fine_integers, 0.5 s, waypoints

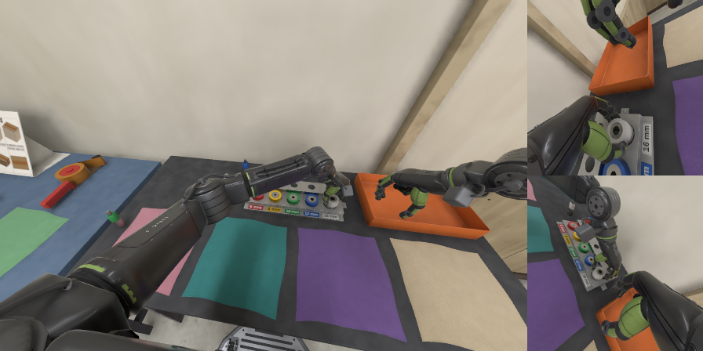R 441 -287 1018, 0 0 -100, 84 55 0, 52, tips 15 13 125, 24 80 126, 6 81 126, -10 40 66, -21 39 59. L 536 -173 903, -1 0 -100, -57 82 0, 39, tips 16 -20 124, 23 -74 125, 7 -74 125, -10 -43 56, -22 -42 51. Base. Head 9 43. Camera 105 9 1397, 72 11 -69, 15 -99 0
44088,-28658,101798,14941,27569,-16,5193,1537,1344,12470,2368,8008,12570,584,8066,12583,-966,4044,6598,-2108,3891,5936,53551,-17298,90337,9312,-29909,17,3926,1575,-1984,12435,2323,-7398,12524,666,-7422,12534,-998,-4287,5619,-2188,-4170,5060,0,0,0,1504,7581

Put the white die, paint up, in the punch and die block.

44072,-28618,101794,14935,27563,-26,5193,1526,1266,12468,2365,8060,12562,580,8049,12580,-971,4057,6549,-2161,3889,5934,53533,-17279,88969,9416,-29917,54,2413,1694,-4594,11729,2141,-5969,12221,659,-6207,12193,-1008,-4310,5614,-2153,-4171,5053,15,58,0,1586,7573
